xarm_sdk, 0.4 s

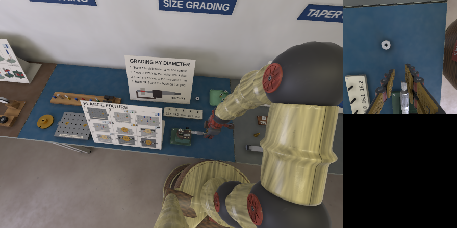R 351 73 66, 1 1 -100, -99 -16 -1, 27. Camera 33 208 937, 40 11 -91, 27 -96 0
arm.set_servo_cartesian([351.3, 73.5, 66.1, -179.5, 0.3, -80.9])
arm.set_gripper_position(173)

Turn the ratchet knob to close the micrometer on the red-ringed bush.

arm.set_servo_cartesian([351.8, 74.5, 77.8, -179.5, 0.3, -81.0])
arm.set_gripper_position(169)
